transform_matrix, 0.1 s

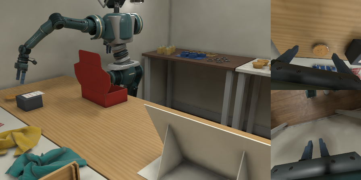R 329 -159 170, 17 0 -98, 0 100 0, 22. L 196 750 115, 3 29 -96, -99 17 2, 109. Base. Camera -1479 1376 586, 65 -69 -32, -73 -69 -1
right matrix: -0.985 -0.004 0.173 0.329 -0.003 1.000 0.003 -0.159 -0.173 0.002 -0.985 0.170; gripper: 0.022
left matrix: -0.166 -0.986 0.033 0.196 -0.942 0.168 0.290 0.750 -0.291 0.017 -0.956 0.115; gripper: 0.109
base: 0.000 0.000 0.000

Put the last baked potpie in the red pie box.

right matrix: -0.985 -0.004 0.173 0.329 -0.003 1.000 0.002 -0.159 -0.173 0.002 -0.985 0.170
left matrix: -0.065 -0.998 0.011 0.182 -0.949 0.065 0.309 0.793 -0.309 0.010 -0.951 0.102
